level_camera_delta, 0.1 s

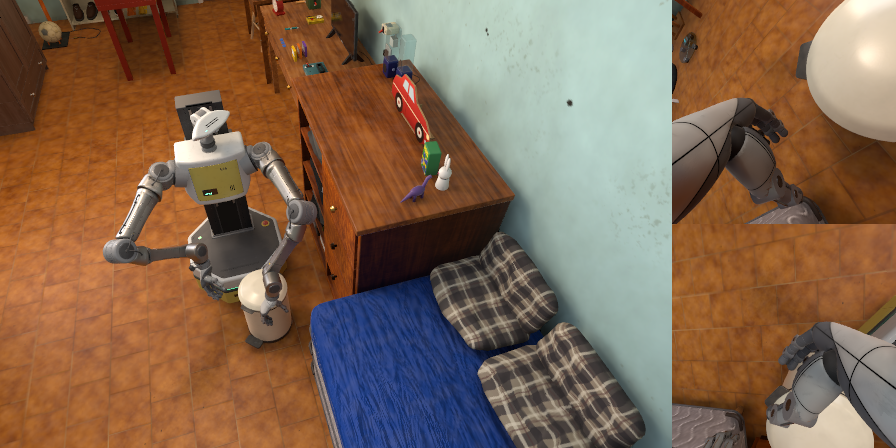R -550 1843 1156, 76 44 -48, -51 86 -1, 60, tips 12 13 134, 25 88 136, 6 89 135, -12 89 131. L -275 1903 1075, 48 88 -2, 83 -44 33, 74, tips 11 -6 134, 25 -96 135, 7 -96 136, -11 -97 132. Camera 2315, 0 76 65, 100 0 0

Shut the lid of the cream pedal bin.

done
